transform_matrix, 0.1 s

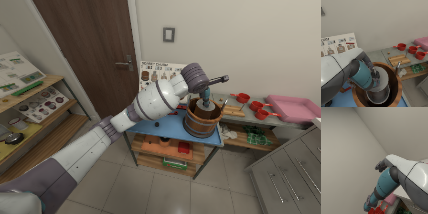R 458 -625 472, 94 29 -19, 34 -89 30, 119, tips 21 -14 152, 30 130 154, 6 130 155. L 711 -156 207, 1 -42 -91, -100 -1 0, 14, tips 22 -35 153, 23 -82 154, 9 -56 78. Base. Head 10 43. Camera 220 14 589, 72 13 -68, 17 -99 0
right matrix: 0.080 0.341 0.937 0.458 0.347 -0.890 0.295 -0.625 0.935 0.302 -0.189 0.472; gripper: 0.119; thumb: 0.021 -0.014 0.152; index: 0.030 0.130 0.154; middle: 0.006 0.130 0.155
left matrix: 0.010 -1.000 0.007 0.711 -0.908 -0.012 -0.418 -0.156 0.418 -0.002 -0.908 0.207; gripper: 0.014; thumb: 0.022 -0.035 0.153; index: 0.023 -0.082 0.154; middle: 0.009 -0.056 0.078
base: 0.000 0.000 0.000
head: 0.171 0.748

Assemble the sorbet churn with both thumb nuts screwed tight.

left matrix: 0.010 -1.000 0.006 0.711 -0.908 -0.012 -0.418 -0.156 0.418 -0.001 -0.908 0.207; gripper: 0.015; thumb: 0.022 -0.034 0.153; index: 0.023 -0.083 0.154
